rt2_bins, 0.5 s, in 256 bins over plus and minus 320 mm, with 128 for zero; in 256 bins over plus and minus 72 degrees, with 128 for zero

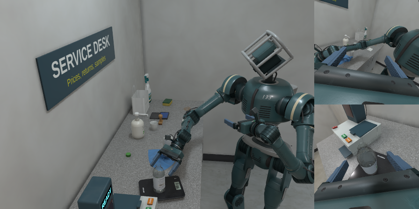R 701 -94 136, 85 18 -49, 20 -98 0, 110. L 379 85 372, -23 -97 -10, -97 23 -4, 110. Camera 1342 832 958, -52 -76 -39, -82 58 -4

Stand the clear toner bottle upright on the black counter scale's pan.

0 113 125 141 127 132 128 0 128 128 128 128 128 128 0
